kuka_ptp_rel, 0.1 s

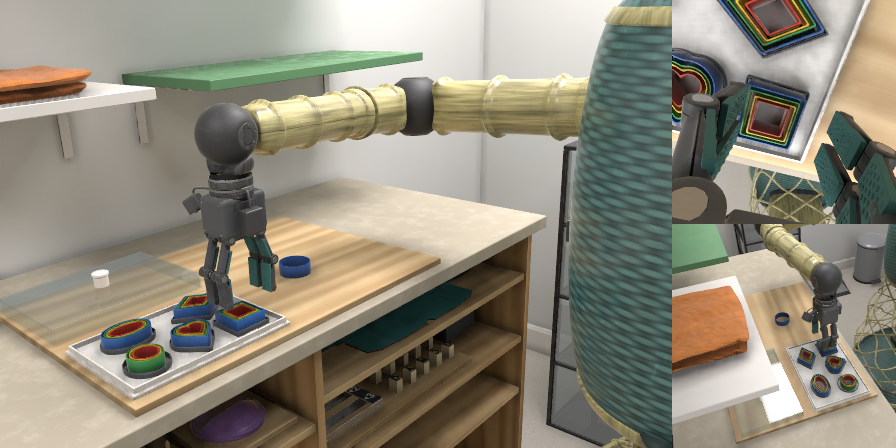R joints 86 20 94 105 -93 -94 -81, 647 112 73, 0 -1 -100, -23 -97 1, 68. Torso joints 562. Camera 46 834 469, 49 -82 -31, -86 -50 -4

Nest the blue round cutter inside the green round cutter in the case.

PTP_REL {A1 -0.01, A2 2.11, A3 0.04, A4 0.76, A5 0.02, A6 0.02, A7 -0.90}
